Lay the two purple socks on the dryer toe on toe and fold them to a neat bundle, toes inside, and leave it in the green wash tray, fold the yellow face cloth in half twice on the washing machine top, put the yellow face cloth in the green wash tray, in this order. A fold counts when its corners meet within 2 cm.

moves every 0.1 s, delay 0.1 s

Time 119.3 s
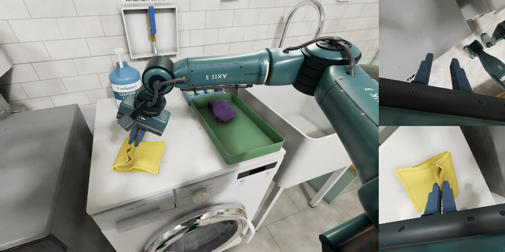C540 R466586338455589506411455510005e563529330 L396573288508599515587500451032e371525207 E480539

R515520499500501509500
R511516499500501507500
R506511499
R502505499500500501500
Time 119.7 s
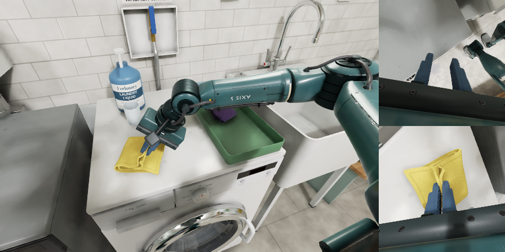C540 R471594338445583507417445511005e575536328 L396573288508599515587500451032e371525207 E480539

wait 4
R500499501
hold
hold
hold
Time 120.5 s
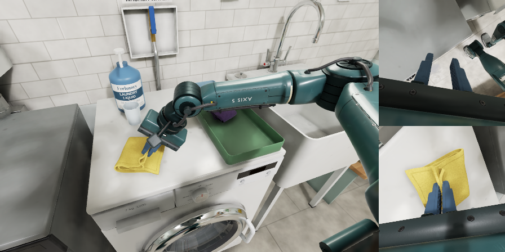C540 R472594338445583507417445511005e576537328 L396573288508599515587500451032e371525207 E480539

R502501500501500503500
R504503499501499505500
R507506499500499506500
R509509499501499507500
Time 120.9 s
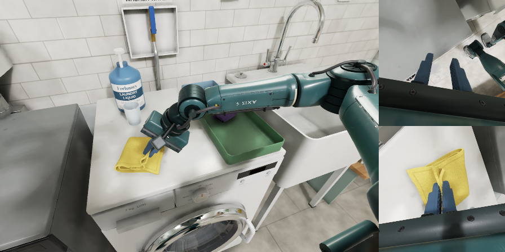C540 R473595338441581507420441509005e579538327 L396573288508599515587500451032e371525207 E480539

R508509500501499506500
R507509499500499505500
R505508499500500504500
R503506500
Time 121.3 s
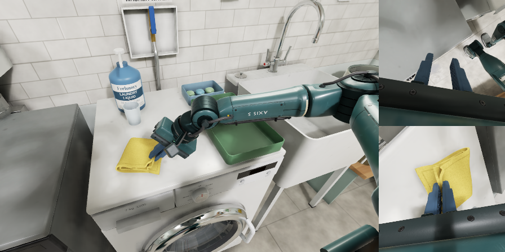C540 R476599337435575507425434508005e585542325 L396573288508599515587500451032e371525207 E480539

R501503500500500501500
hold
hold
hold
R502500500
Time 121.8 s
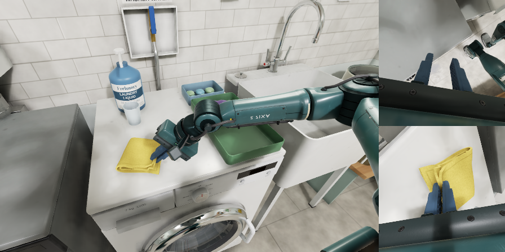C540 R477600337434575507426433508005e587544324 L396573288508599515587500451032e371525207 E480539

R504501500
hold
R501500500500500500519
R501498500500500499500
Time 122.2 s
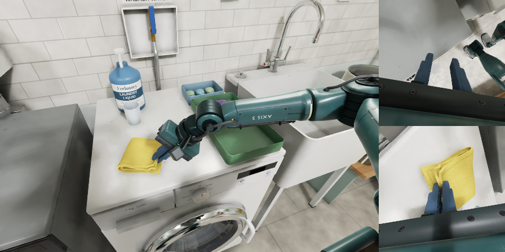C540 R478600337434575507426433508005e587544324 L396573288508599515587500451032e371525207 E480539

R502496499500500498529
R503494499500500497500
R504492500500500496500
R505490500499500496500
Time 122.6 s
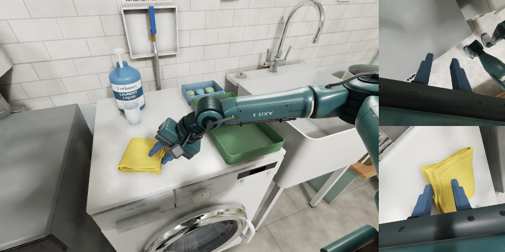C540 R479599337436576507424435508034e587542324 L396573288508599515587500451032e371525207 E480539

R505488500499501495504
R504481501498509489500
R501476503497519483520e475469509
R497482506496529485500e467469509
